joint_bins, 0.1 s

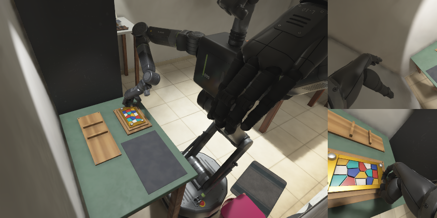R joints 87 62 -123 133 -155 81 -62, 362 -286 17, 3 -2 -100, 87 -50 3, 1, tips 15 35 105, 20 57 107, 6 45 62, -10 43 56, -22 42 51. L joints -17 138 45 60 122 -87 7, 455 400 578, 0 0 -100, -100 0 0, 96, tips 15 12 123, 21 -106 124, 4 -106 125, -13 -107 122, -28 -104 102. Torso joints 344. Base. Camera 689 528 756, -43 -63 -65, -85 52 6

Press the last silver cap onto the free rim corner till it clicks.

127 127 128 126 127 127 129 0 128 128 128 128 128 128 128 128 128 128 128 128 128 128 128 128 128 128 128 128 128 128 255 128 128 128 128 128 128 128 128 128 128 128 128 128 128 128 128 128 128 128
